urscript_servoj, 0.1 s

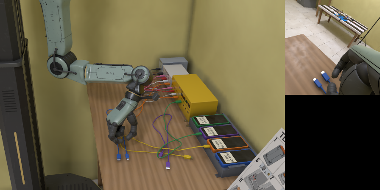R joints 28 -6 104 -36 -110 125, 297 -268 53, 11 -19 -98, -93 -37 -3, 5, tips 22 39 129, 24 73 131, 8 53 89, -13 49 80. Torso joints 761. Base. Camera 127 -1262 830, 20 85 -49, 98 -20 5
servoj([0.4959, -0.0989, 1.8104, -0.6287, -1.9241, 2.1791])
rq_move(244)
set_thumb([0.022, 0.039, 0.129])
set_index([0.024, 0.073, 0.131])
set_middle([0.008, 0.053, 0.089])
set_ring([-0.013, 0.049, 0.080])
set_torso([0.761])
set_base([0.000, 0.000, 0.0000])

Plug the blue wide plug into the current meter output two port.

servoj([0.5141, -0.1152, 1.7783, -0.6164, -1.9232, 2.2554])
set_thumb([0.022, 0.040, 0.129])
set_ring([-0.013, 0.048, 0.080])
set_base([0.000, 0.000, 0.0005])
